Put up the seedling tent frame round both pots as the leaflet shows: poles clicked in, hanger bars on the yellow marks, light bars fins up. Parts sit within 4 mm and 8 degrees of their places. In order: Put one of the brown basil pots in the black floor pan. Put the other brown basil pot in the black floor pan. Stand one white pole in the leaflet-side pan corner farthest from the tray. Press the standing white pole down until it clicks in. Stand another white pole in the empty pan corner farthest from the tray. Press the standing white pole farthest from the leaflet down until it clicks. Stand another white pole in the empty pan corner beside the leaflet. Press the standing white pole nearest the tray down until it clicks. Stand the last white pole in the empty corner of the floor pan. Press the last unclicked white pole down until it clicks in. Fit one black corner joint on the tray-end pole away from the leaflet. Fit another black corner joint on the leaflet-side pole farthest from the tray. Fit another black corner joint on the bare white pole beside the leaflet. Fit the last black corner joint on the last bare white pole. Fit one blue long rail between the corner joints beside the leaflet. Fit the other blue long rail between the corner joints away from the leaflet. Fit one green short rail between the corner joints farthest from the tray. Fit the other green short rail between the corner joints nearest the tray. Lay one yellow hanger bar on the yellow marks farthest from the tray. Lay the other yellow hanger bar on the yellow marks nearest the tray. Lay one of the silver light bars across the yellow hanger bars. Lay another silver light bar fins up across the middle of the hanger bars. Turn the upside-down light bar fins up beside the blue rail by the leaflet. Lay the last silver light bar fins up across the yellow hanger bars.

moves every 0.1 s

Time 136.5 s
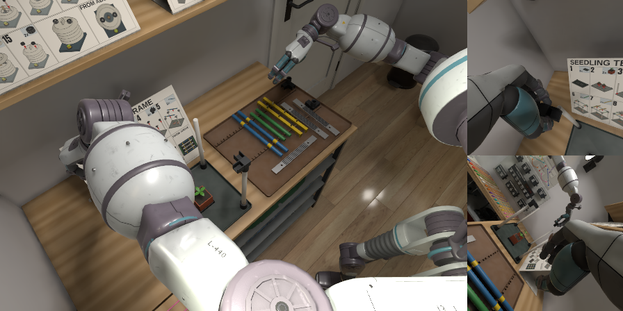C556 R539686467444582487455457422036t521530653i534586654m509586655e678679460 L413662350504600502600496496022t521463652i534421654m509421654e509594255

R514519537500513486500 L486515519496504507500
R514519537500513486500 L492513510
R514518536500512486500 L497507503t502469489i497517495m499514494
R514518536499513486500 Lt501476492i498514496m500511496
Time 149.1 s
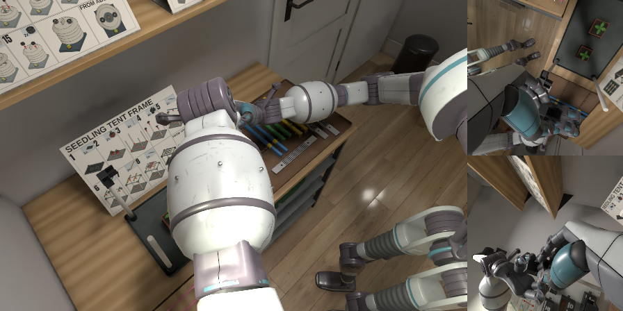C556 R498652380496453412402484513012t522543652i535575654m508575654e632696458 L496645372505548587466419547033t521469653i534416654m509415654e514594230

Lt500490500i500510500m500511500
Lt500502500i499500500m500499500
L500500500t501488497i498504498m500504498
Lt503474491i497510496m499509495
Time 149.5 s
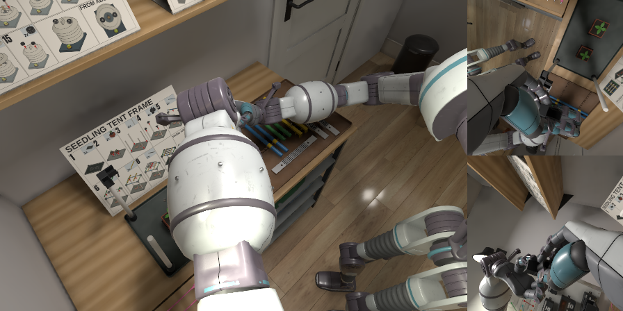C556 R498651380496453412402483513012t521543652i535575654m508575654e632696458 L496645372505548587466419547026t521466653i534420655m509419654e514594230

Lt503475492i498512496
Lt502475492i498514496m499513495
Lt502477493
hold
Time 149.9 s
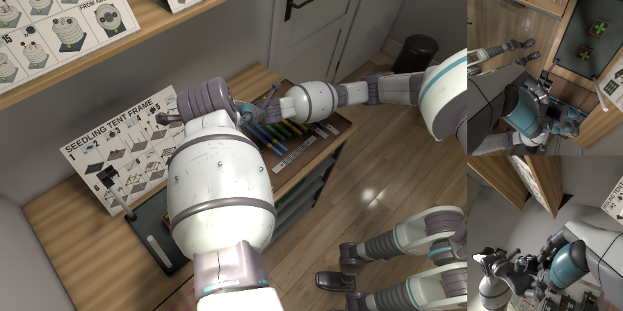C556 R498652380496453412402484513012t521543652i535575654m508575654e632696458 L496645372505548587466419547022t521463652i533421654m508420654e514594230

hold
Rt501525490i497486495m500487494
Rt500509497i499495498m500496498
Rt500499500i500501500m500501500
hold
Ri500501500m500501500
Rt500500499m500501500
